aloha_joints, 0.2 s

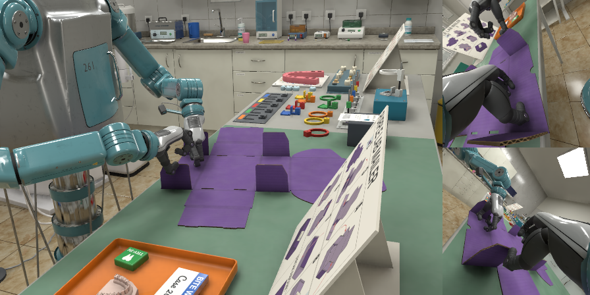R joints 0 44 -24 120 83 -31 -50, 376 -112 918, 28 48 -83, 41 73 56, 21, tips 18 23 105, 16 74 107, 6 44 74. L joints 26 32 -53 112 43 -61 -12, 360 52 839, 1 -1 -100, -38 92 -1, 23, tips 16 -20 107, 16 -73 107, 6 -44 74. Torso joints 360. Base. Camera 642 -1048 1300, -17 92 -34, 99 16 -5
[0.457, 0.551, -0.918, 1.961, 0.758, -1.072, -0.217, 0.24, 0.016, -0.020, 0.107, 0.016, -0.073, 0.107, 0.006, -0.044, 0.074, 0.008, 0.773, -0.423, 2.088, 1.443, -0.549, -0.867, 0.22, 0.018, 0.023, 0.105, 0.016, 0.074, 0.107, 0.006, 0.044, 0.074, 0.360, 0.000, 0.000, 0.000]

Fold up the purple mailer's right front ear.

[0.456, 0.546, -0.926, 1.939, 0.755, -1.068, -0.226, 0.30, 0.016, -0.019, 0.108, 0.014, -0.081, 0.111, 0.006, -0.044, 0.075, 0.037, 0.689, -0.491, 2.071, 1.314, -0.538, -0.802, 0.25, 0.017, 0.020, 0.107, 0.016, 0.074, 0.107, 0.006, 0.044, 0.074, 0.359, 0.000, 0.000, 0.000]
